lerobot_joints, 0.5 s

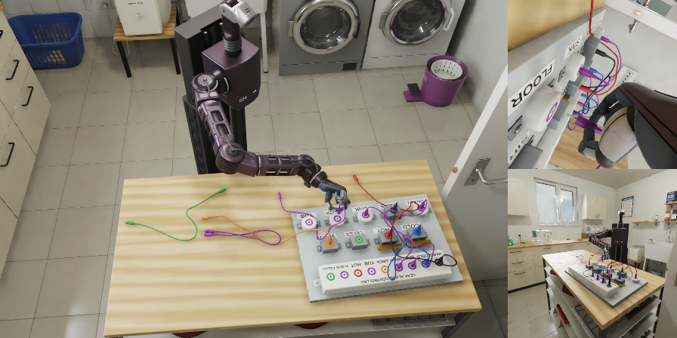R joints 82 29 -100 85 -2 -55 26, 702 -115 91, 76 -57 -31, 62 78 9, 2, tips 15 28 90, 15 47 92, 6 38 52, -9 36 47, -19 36 42. Torso joints 635. Base. Camera 1141 -875 1427, -46 40 -79, 68 73 -3
{"j1.pos": 82.1, "j2.pos": 29.3, "j3.pos": -100.4, "j4.pos": 85.1, "j5.pos": -2.4, "j6.pos": -55.0, "j7.pos": 25.6, "grip.pos": 2, "thumb_x.pos": 15.1, "thumb_y.pos": 28.5, "thumb_z.pos": 90.4, "index_x.pos": 15.4, "index_y.pos": 47.3, "index_z.pos": 91.7, "middle_x.pos": 5.7, "middle_y.pos": 37.9, "middle_z.pos": 52.3, "ring_x.pos": -8.8, "ring_y.pos": 35.9, "ring_z.pos": 46.6, "little_x.pos": -18.7, "little_y.pos": 35.7, "little_z.pos": 42.4, "t1.pos": 634.9, "forward.pos": 0.0, "left.pos": 0.0, "turn_left.pos": 0.0}

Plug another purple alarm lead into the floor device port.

{"j1.pos": 82.4, "j2.pos": 28.5, "j3.pos": -101.6, "j4.pos": 83.3, "j5.pos": 1.6, "j6.pos": -53.8, "j7.pos": 22.2, "grip.pos": 0, "thumb_x.pos": 15.4, "thumb_y.pos": 36.0, "thumb_z.pos": 87.2, "index_x.pos": 16.5, "index_y.pos": 39.9, "index_z.pos": 87.5, "middle_x.pos": 5.7, "middle_y.pos": 38.0, "middle_z.pos": 52.2, "ring_x.pos": -8.5, "ring_y.pos": 35.7, "ring_z.pos": 46.8, "little_x.pos": -18.3, "little_y.pos": 35.7, "little_z.pos": 42.5, "t1.pos": 634.9, "forward.pos": 0.0, "left.pos": -0.2, "turn_left.pos": 0.0}
